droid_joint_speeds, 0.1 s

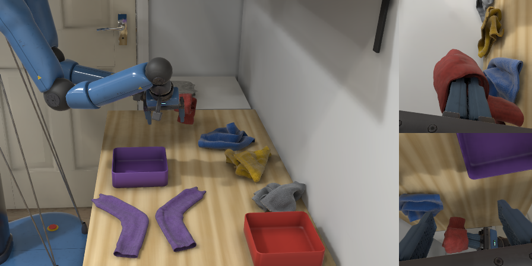R joints 19 22 94 35 -115 -91, 551 -253 961, 11 51 -85, -99 6 -9, 91. L joints -23 4 82 -105 10 -167, 613 -52 924, 84 -53 -12, -9 8 -99, 6. Torso joints 707. Base. Camera 484 -1682 1590, 11 90 -43, 99 -10 3

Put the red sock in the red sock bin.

[-0.20, -0.02, 0.18, -0.24, -0.01, -0.44, 0.03, -0.04, -0.03, -0.01, 0.20, -0.07, -0.73, 0.95, 0.000, 0.000, 0.000, 0.00]
